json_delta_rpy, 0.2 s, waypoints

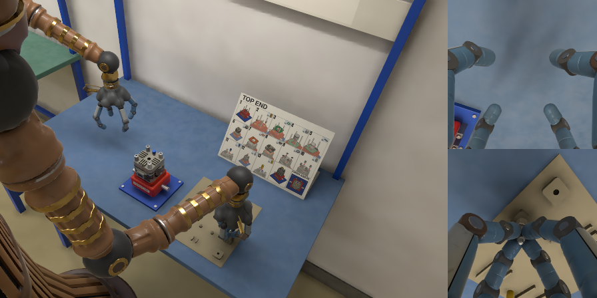R 579 -288 55, 0 0 -100, -33 94 0, 8, tips 0 -16 175, 13 -1 175, 0 12 174, -13 -1 175. L 499 396 115, 0 0 -100, -1 100 0, 101, tips 0 60 179, 61 0 179, 0 -60 179, -60 0 179. Base. Camera 73 -745 1108, 49 52 -69, 78 -62 9

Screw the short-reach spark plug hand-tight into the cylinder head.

{"right": {"position": {"x": 0.1, "y": 0.0, "z": 0.1}, "grip": 0.03, "thumb": {"thumb_x": 0.0, "thumb_y": 1.5, "thumb_z": -0.5}, "index": {"index_x": -0.5, "index_y": 0.0, "index_z": -0.5}, "middle": {"middle_x": 0.0, "middle_y": -0.6, "middle_z": 0.3}, "ring": {"ring_x": 0.6, "ring_y": 0.0, "ring_z": -0.6}}, "left": {"position": {"x": -0.1, "y": 0.1, "z": 0.0}, "thumb": {"thumb_x": 0.0, "thumb_y": 0.1, "thumb_z": 0.0}, "index": {"index_x": 1.0, "index_y": 0.0, "index_z": 0.0}, "middle": {"middle_x": 0.0, "middle_y": 0.3, "middle_z": 0.0}, "ring": {"ring_x": -0.1, "ring_y": 0.0, "ring_z": 0.0}}, "base": {"forward": 0.0, "left": -0.1, "turn_left": 0.0}}
